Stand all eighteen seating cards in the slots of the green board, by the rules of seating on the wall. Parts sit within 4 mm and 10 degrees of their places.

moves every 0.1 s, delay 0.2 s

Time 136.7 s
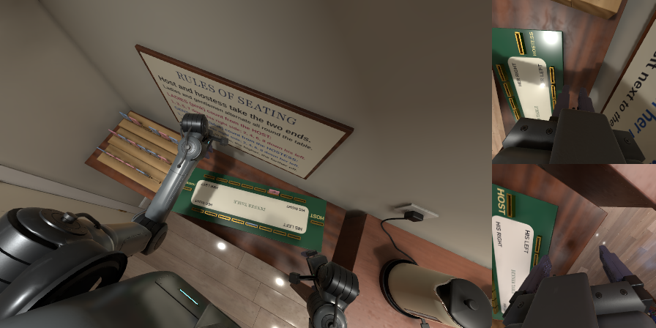C568 R553690228500600500523500403094e530646142 L452687339500600499540500592020e424653257

L451498526501503500500
L451499525500503501500
L454498524500503501500
L458499521
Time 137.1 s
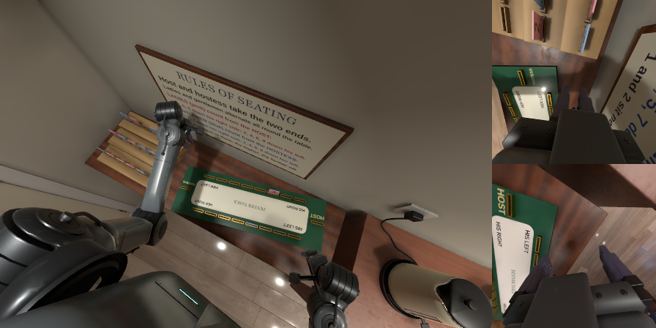C568 R553690228500600500523500403094e530646142 L430687350501600500543500590020e424652263

L468499516501502500500
L480499511
L491500505500500501500
L498500501500500501500
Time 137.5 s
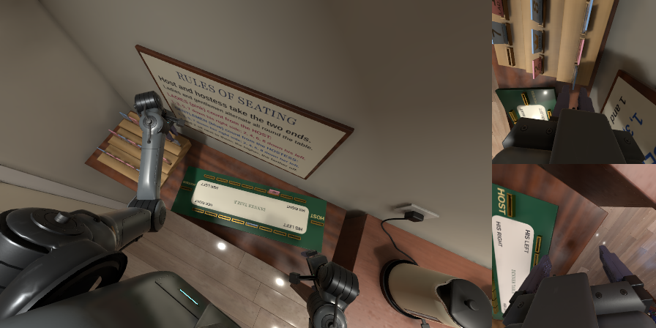C568 R553690228500600500523500403094e530646142 L416686357501600500546499589020e423651270

hold
hold
hold
hold
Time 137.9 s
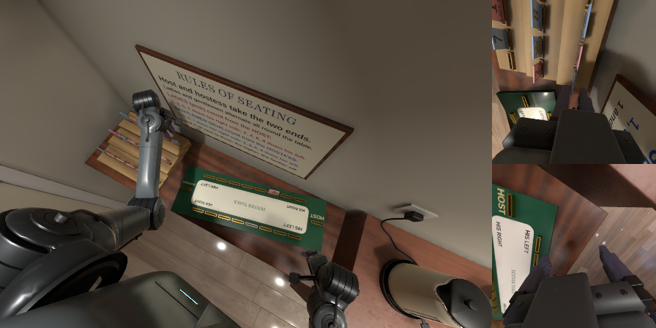C568 R553690228500600500524500403094e530646142 L416686358500600500546500589020e422650270

L500510500
L500519500
L500523500
L500522501
L500517500
